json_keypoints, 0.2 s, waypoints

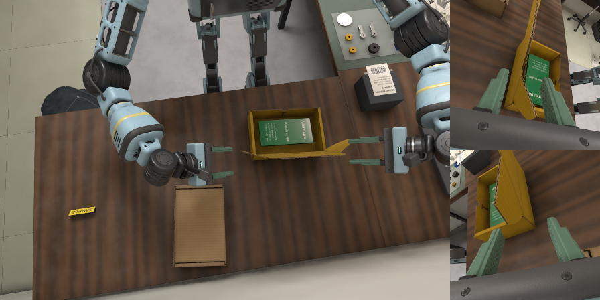R 554 -125 162, -8 83 -56, 95 -11 -29, 58. L 595 205 233, -24 -79 -56, -96 9 28, 43. Base. Camera 747 -172 1008, -26 5 -96, 16 99 1
{"right": {"points": [563.4, -223.7, 228.5, 517.2, -120.4, 173.0, 590.9, -128.7, 150.3]}, "left": {"points": [624.3, 300.2, 300.6, 565.6, 208.1, 241.9, 625.4, 202.3, 224.5]}, "base": [0.0, 0.0, 0.000]}

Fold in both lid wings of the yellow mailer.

{"right": {"points": [563.2, -223.6, 228.4, 517.8, -120.2, 172.7, 590.1, -128.5, 150.5]}, "left": {"points": [624.1, 300.3, 300.8, 565.4, 208.1, 242.2, 625.2, 202.4, 224.7]}, "base": [0.0, -0.1, 0.000]}
